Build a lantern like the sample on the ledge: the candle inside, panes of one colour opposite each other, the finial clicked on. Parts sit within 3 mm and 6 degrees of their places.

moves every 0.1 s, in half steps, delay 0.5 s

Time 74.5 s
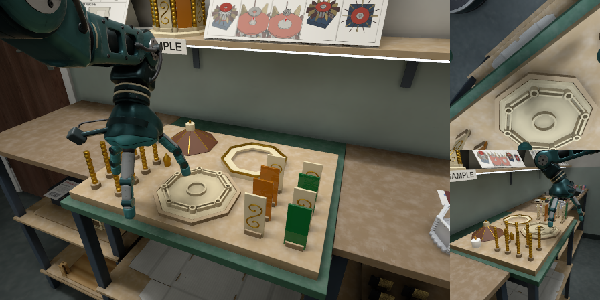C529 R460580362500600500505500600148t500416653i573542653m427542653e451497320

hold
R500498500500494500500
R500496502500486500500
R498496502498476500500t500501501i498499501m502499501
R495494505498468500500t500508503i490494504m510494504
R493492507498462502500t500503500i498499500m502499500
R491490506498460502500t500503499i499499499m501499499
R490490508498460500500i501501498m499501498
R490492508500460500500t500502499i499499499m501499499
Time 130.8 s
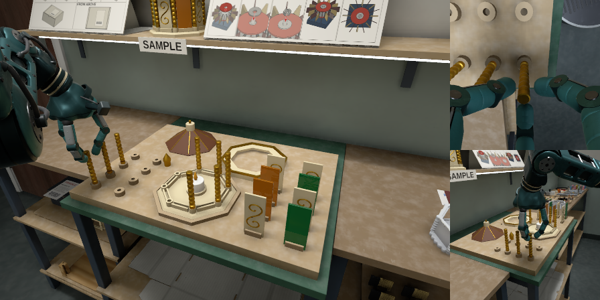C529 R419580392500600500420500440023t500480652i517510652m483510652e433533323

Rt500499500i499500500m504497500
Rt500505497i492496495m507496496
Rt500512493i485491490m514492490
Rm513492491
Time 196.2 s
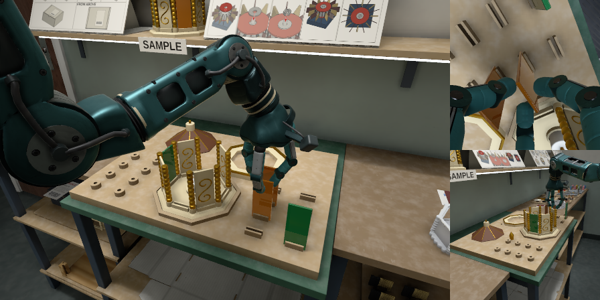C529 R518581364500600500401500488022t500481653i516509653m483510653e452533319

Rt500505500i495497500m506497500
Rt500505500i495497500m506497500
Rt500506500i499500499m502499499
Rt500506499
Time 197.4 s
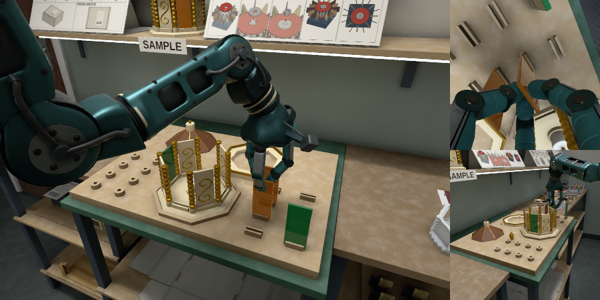C529 R518581364500600500401500488003t500491652i511506654m493504653e452533319

R433478488496500501500
R407484483493500503500
R394486481493500503500
R387492484493500503500
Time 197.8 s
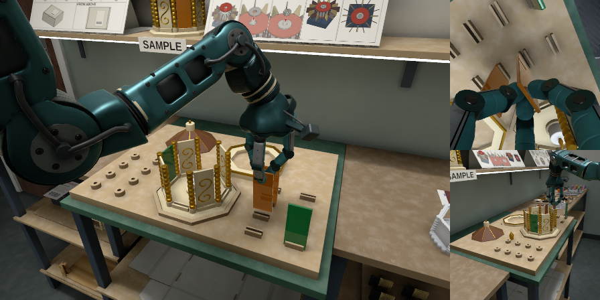C529 R518575364500600500401500488002t500492652i510506654m493504653e452533319

R386496490495500503500
R394506503
R408514516497500504500
R437522523
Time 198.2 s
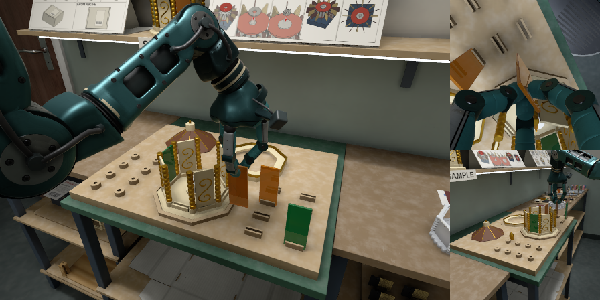C529 R503571362499600497401499488002t500492652i510506654m493504653e446534315

R468526523
R489518516502500502500
hold
hold
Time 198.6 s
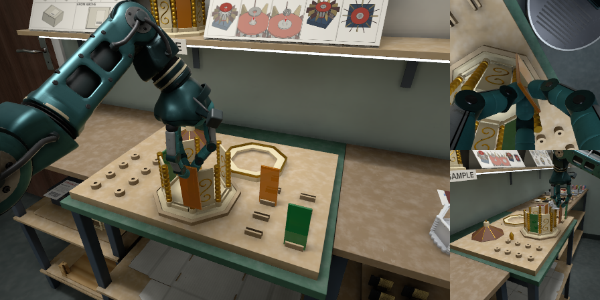C529 R480571361499600494401498488002t500492652i510506654m493504653e439535305

hold
R504500513497500504500
R510502526495500505500
R511504528
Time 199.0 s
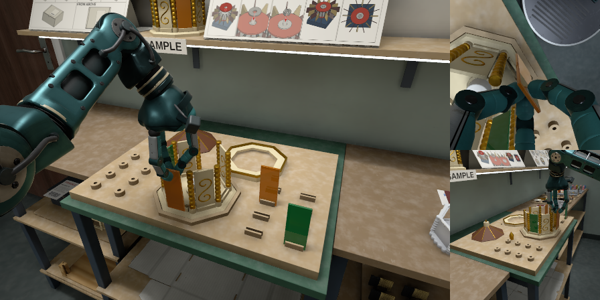C529 R474575365498600494401497488002t500492652i510506654m493504653e439535305

R509504520
R504502509
R502500502
hold
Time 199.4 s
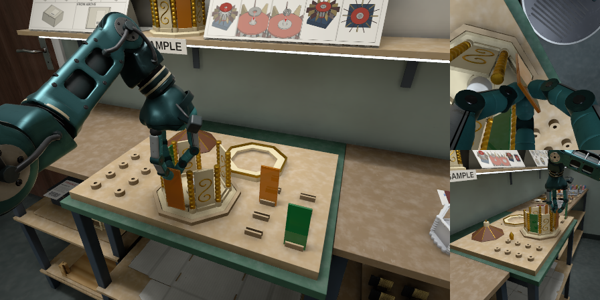C529 R474574366496600493401495488002t500492652i510506654m493504653e440535306

hold
R500508502
R500514502
R500516500
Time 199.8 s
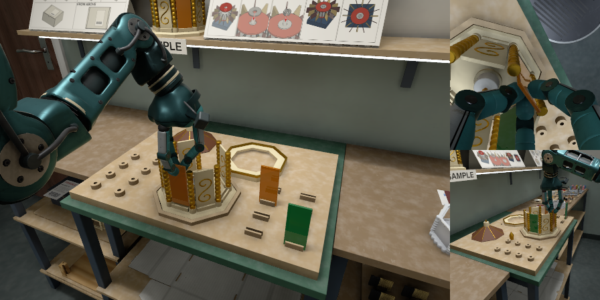C529 R476575370495600492401494488002t500492652i510506654m493504653e441535312

R500514498
hold
R500502500
hold
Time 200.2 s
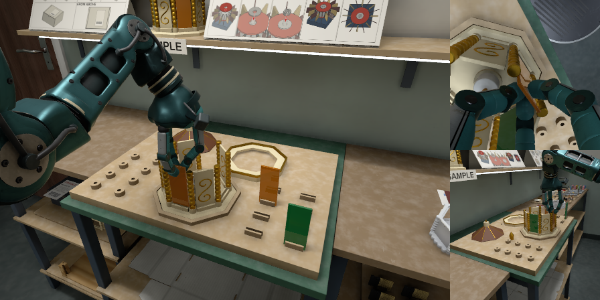C529 R476576370495600492401494488002t500492652i510506654m493504653e441535312

hold
Rt500505497i490494494m508495495
Rt500499499i495497497m502499498
Rt500494500i502501498m495503499
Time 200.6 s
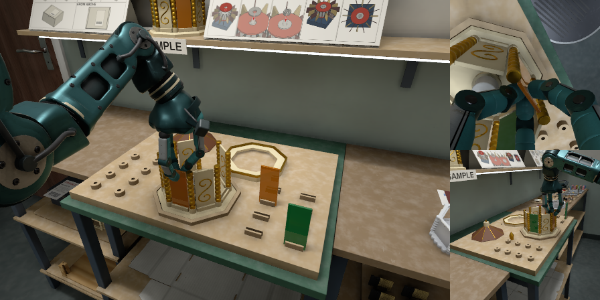C529 R476578369495600492401494488002t500492652i510506654m493504653e441535311

Rt500492501i504502499m492504500
Rt500492501i504502499m492505501
Rt500496500
Rt500499500m498501500
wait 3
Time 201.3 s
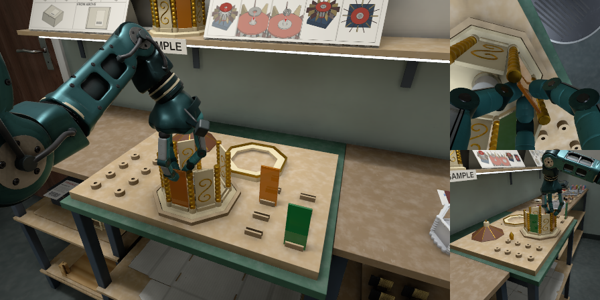C529 R476579370495600492401494488010t500487652i512507652m490506652e441535311

R500484500
R500468500
R508460501
R520464502502500500500
R548474506502500498500
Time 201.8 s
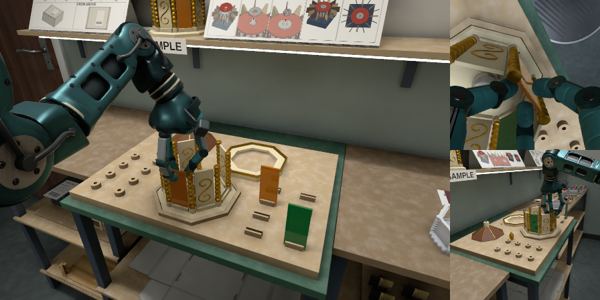C529 R476579370495600492401494488018t500483653i515509652m485509652e441535311

R575486511503500496500t500499500i501501500m499501500
R597496513505500497500
R609502515505500497500t500498500m498501500
R613506516505500497500
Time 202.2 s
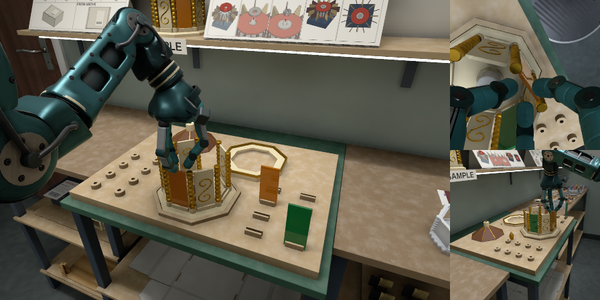C529 R477572370495600492401495488018t500483653i515509652m485509652e442535312

R611510516505500495500
R607514515507500495500
R595518513i501500500
R566524508505500497500
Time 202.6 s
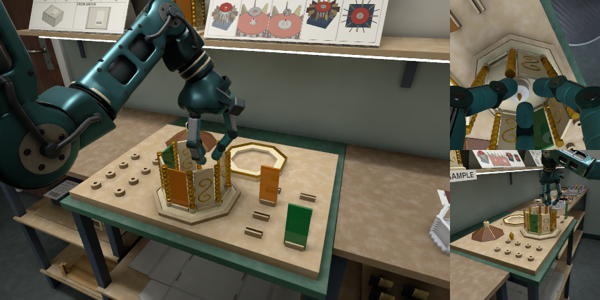C529 R493570372497600495401496488020t500482653i516509652m484509652e445534318

R538532505
R514540502
R502538502
R498526500
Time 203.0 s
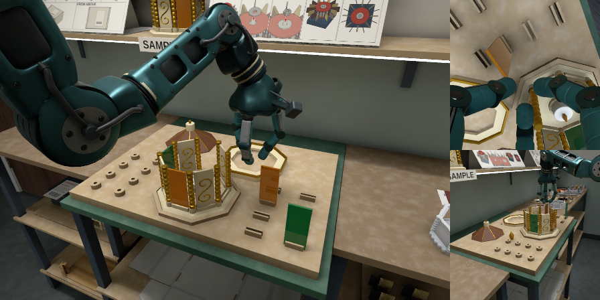C529 R516572375498600498401498488022t500481653i516509652m483510652e455532326

hold
hold
hold
hold
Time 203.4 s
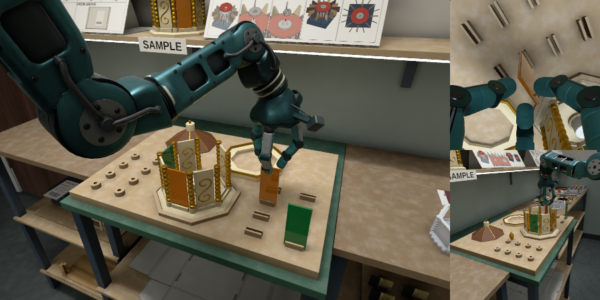C529 R523579376499600500401499488022t500481653i517510652m483510652e460530328

Rt500503500i498499500m502499500
R500500502t500505500i496498500m504498500
Rt500505500
Rt500506500i496498500m504498500
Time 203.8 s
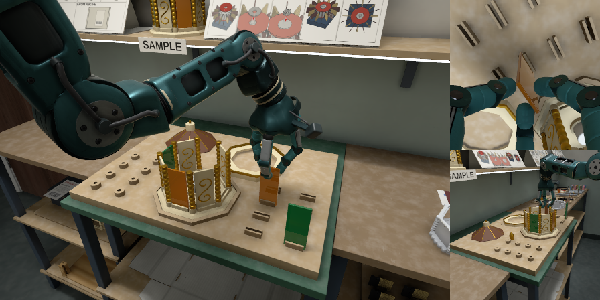C529 R523581376500600500401500488022t500481653i517510652m483510652e459531327

Rt500505500i496497500m504498500
Rt500505500i496497500m504498500
Rt500506500i495497500m504498500
Rt500500499i500500499m505497500
Ri500500499m505497500
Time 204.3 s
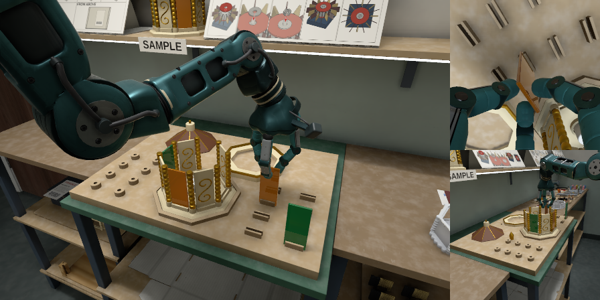C529 R523581376500600500401500488015t500485653i514508652m486508652e459531328

Rt500499499m506497499
Rt500504499i495497498m503498498
Rt500508497i490494495m506496495
R500498500t500508496i489494494m508496494
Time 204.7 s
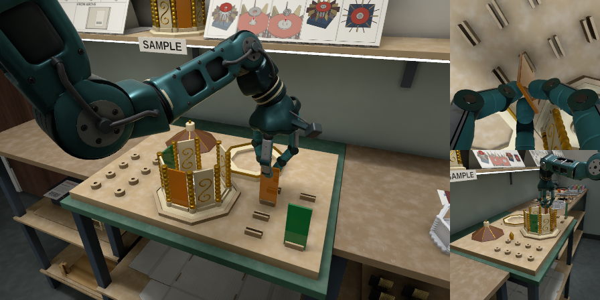C529 R523581376500600500401500488007t500490653i511506653m489506653e459531328

R500486500t500507497i490494495
R500472500
R497464504
R490464510
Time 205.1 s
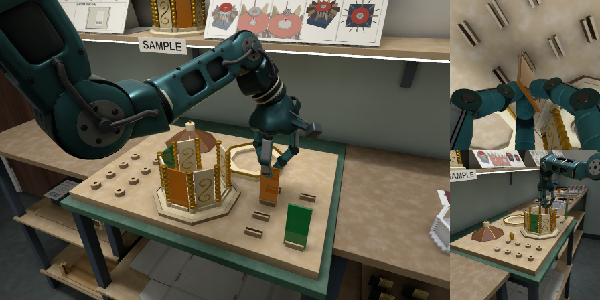C529 R523581376500600500401500488005t500490652i512507653m493504653e459531328

R474470532498500500500
R460478554
R444484573496500501500
R434488584495500503500
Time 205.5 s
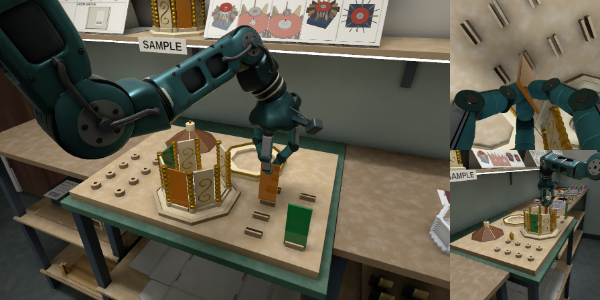C529 R523579376500600500401500488002t500492652i511506653m493504652e459530328

R427492589495500503500
R424498582495500503500
R423504569
R425510554498500502500
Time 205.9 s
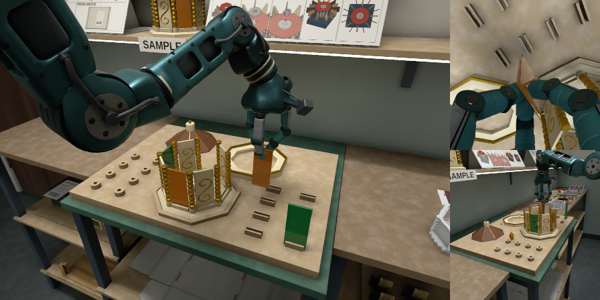C529 R518572382500600500401500488002t500492652i511506653m493504652e459530331

R442516528498500502500
R464520508
R484514497500500502500
hold
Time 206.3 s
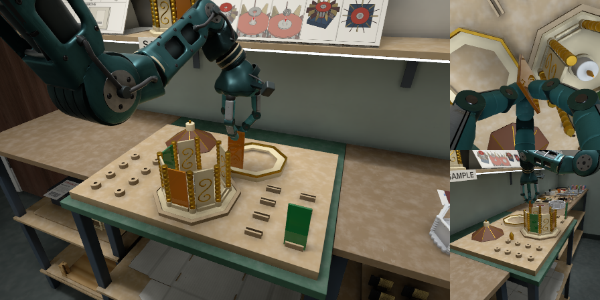C529 R504571400499600496401498488002t500492652i511506653m493504652e458526342

hold
hold
R494500487501500496500
R488502476501498492500
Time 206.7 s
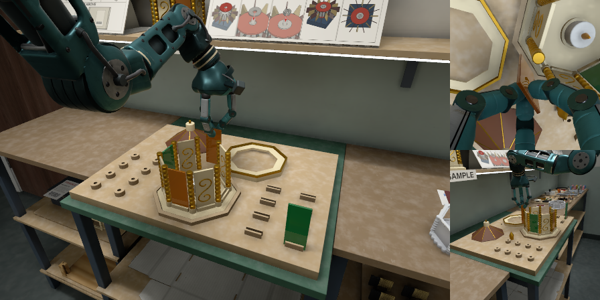C529 R492574407498600494401497488002t500492652i511506653m493504652e454525346

R487502471503498492500
R492504478
R496502489500500500500
hold
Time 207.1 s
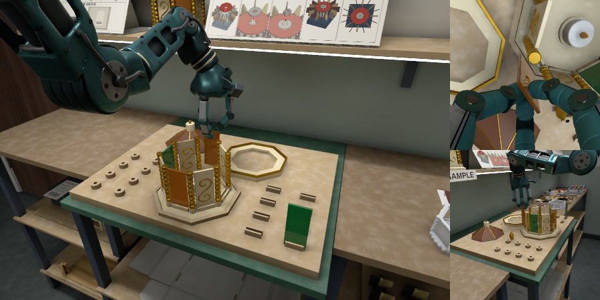C529 R491574406497600494401497488002t500492652i511506653m493504652e454525346

hold
R500502500
hold
hold
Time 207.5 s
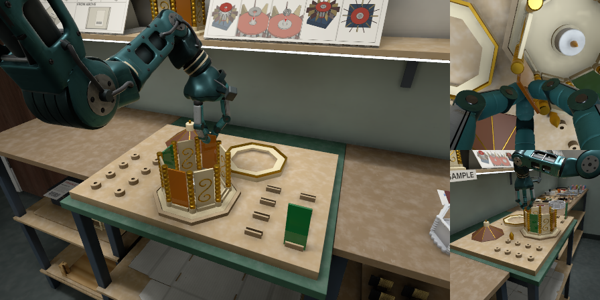C529 R489575402502600496401501487002t500492652i511506653m493504652e451528340

hold
R500500498
hold
hold
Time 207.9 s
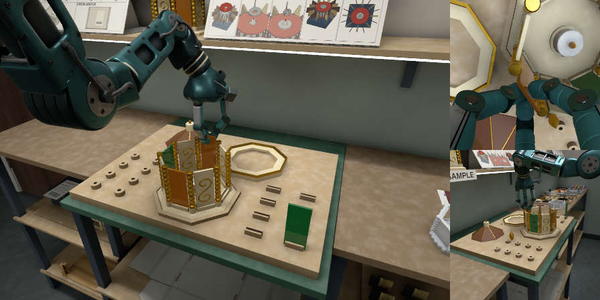C529 R489575401501600495401501487002t500492652i511506653m493504652e451528340

hold
R500506500
R500512500
R500516500
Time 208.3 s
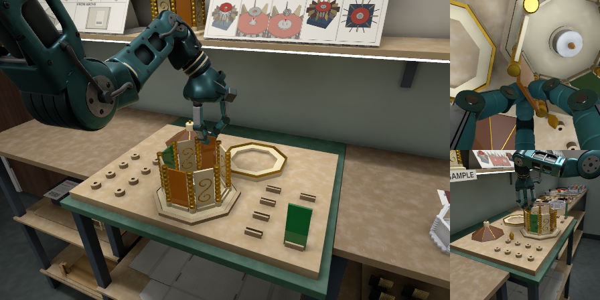C529 R489575401501600495401501487002t500492652i511506653m493504652e451528340

R500514500
R500510500
hold
hold
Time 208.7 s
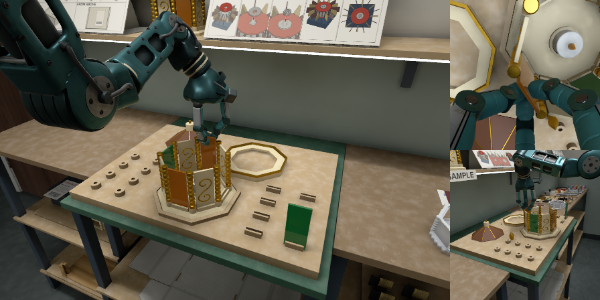C529 R489576401501600495401501487002t500492652i511506653m493504652e451528340

hold
hold
hold
R500500502
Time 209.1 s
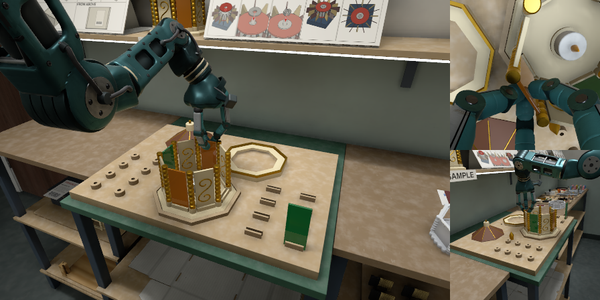C529 R489579401501600495401501487002t500492652i511506653m493504652e451529339

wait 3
Rt500503499i495497498m504498498
Rt500501500i499500500m501500500
Rt500499500i501500500m499500500
R500500500t500498500i501501500m499501500
Rt500497499i502501499m498501499
Ri502501499m497502499
Rt500494500i504503499m494503500
Ri503502500
Rt500496501i501500500
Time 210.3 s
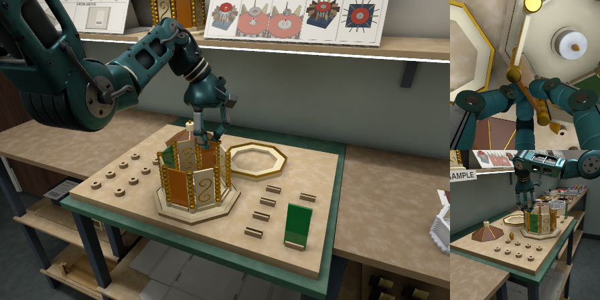C529 R489578401501600495401501487005t500491653i512507653m492505653e451528339

Rt500498500i499499500
hold
hold
R500484500
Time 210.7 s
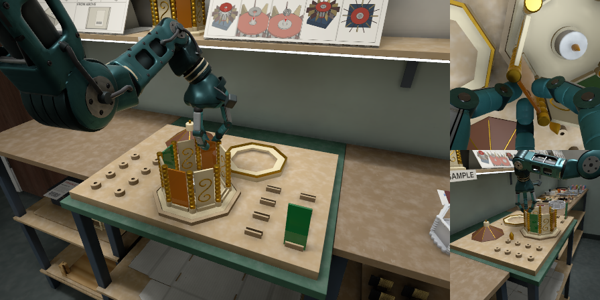C529 R489578401501600495401501487014t500486652i515509652m488507652e451528339

R500468498500502500500
R505462495500508500500
R511466486500514500500m499500500
R526474466500522500500
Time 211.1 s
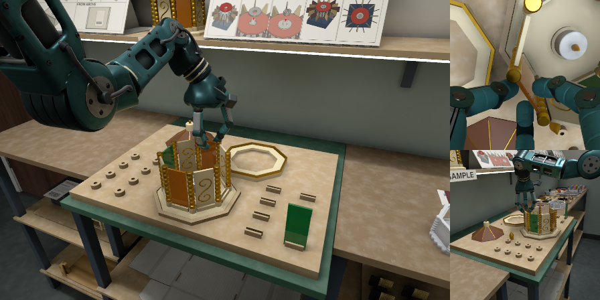C529 R489578401501600495401501487017t500483652i515509652m486508652e451528339

R541484442502530500500t500499500m499501500
R551492428502536500500
R556498423502536500500t500499500i501501500
R557500421500536500500
